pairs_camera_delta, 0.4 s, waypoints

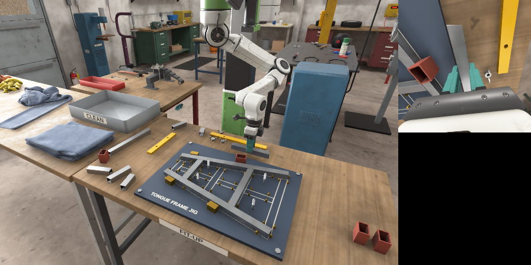R 239 71 1071, 1 87 50, 47 -45 76, 25. Base. Camera 658, -1 -87 -50

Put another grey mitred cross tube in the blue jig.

position x=-28 y=-31 z=-48 rotation rx=-0.2 ry=-12.2 rz=-7.0 grip=-25 | base forward=+0 left=+0 turn_left=+0.0
